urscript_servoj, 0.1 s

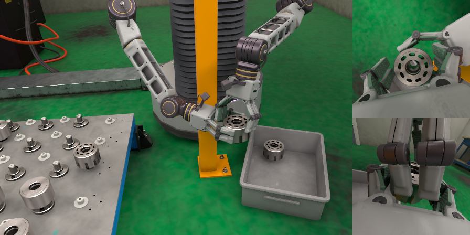R joints 50 18 -102 47 -138 -39 22, 650 32 351, 49 86 -13, 87 -49 0, 87. L joints 40 13 -52 68 39 -68 -4, 661 25 374, 25 -23 -94, -68 -73 0, 99. Torso joints 18. Camera 1443 -143 901, -85 -2 -53, 2 100 -7
servoj([0.8659, 0.3060, -1.7878, 0.8287, -2.4124, -0.6846, 0.3913]) # right
rq_move(56) # right
servoj([0.6985, 0.2344, -0.9154, 1.1906, 0.6882, -1.1799, -0.0720]) # left
rq_move(30) # left
set_torso([0.018])

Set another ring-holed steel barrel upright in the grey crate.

servoj([0.8664, 0.3115, -1.7838, 0.8378, -2.4106, -0.6875, 0.3863]) # right
rq_move(78) # right
servoj([0.6957, 0.2298, -0.9179, 1.1803, 0.6830, -1.1680, -0.0728]) # left
